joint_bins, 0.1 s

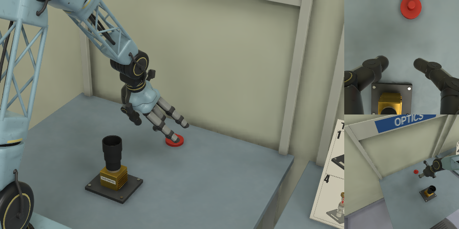R joints -6 21 -8 120 13 19 78, 697 -7 158, 34 1 -94, 0 -100 -1, 42, tips 0 -34 176, 30 124 158, 0 31 178, -30 121 160. Torso joints 511. Base. Camera -512 -730 1063, 75 39 -53, 47 -88 2

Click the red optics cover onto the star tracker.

134 137 134 118 125 129 131 53 128 128 128 128 128 128 128 128 128 128 128 128 128 128 128 128
